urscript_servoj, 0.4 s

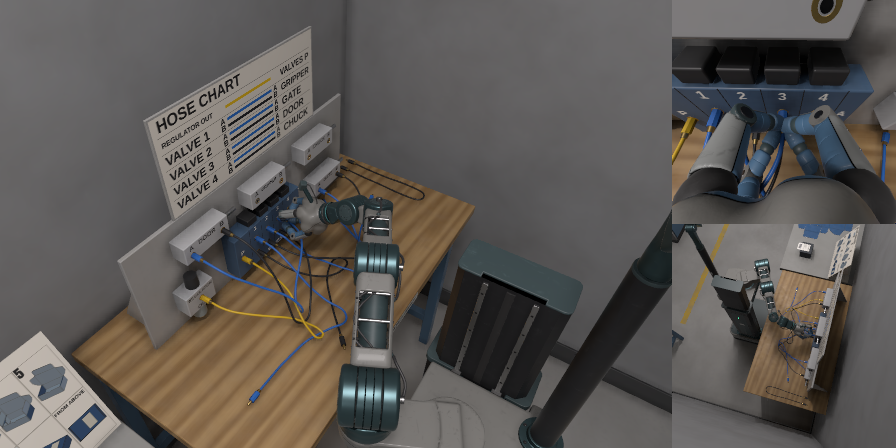R joints 64 89 63 51 -54 20 113, -274 -651 149, 2 -84 -54, -71 36 -60, 5, tips 0 -11 152, 6 0 150, 0 14 153, -16 0 155. Torso joints 581. Base. Camera 557 41 1146, -62 -39 -69, -54 84 1
servoj([1.1084, 1.5537, 1.1020, 0.8851, -0.9401, 0.3493, 1.9643])
rq_move(246)
set_thumb([0.000, -0.011, 0.152])
set_index([0.006, 0.000, 0.150])
set_middle([0.000, 0.014, 0.153])
set_ring([-0.016, 0.000, 0.155])
set_torso([0.581])
set_base([0.000, 0.000, 0.0000])

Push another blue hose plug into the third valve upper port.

servoj([1.0976, 1.5706, 1.0993, 0.8951, -0.9443, 0.3410, 1.9560])
rq_move(255)
set_thumb([0.000, -0.011, 0.151])
set_index([0.004, 0.000, 0.148])
set_middle([0.000, 0.004, 0.147])
set_ring([-0.003, 0.000, 0.147])
set_base([0.000, 0.000, 0.0003])
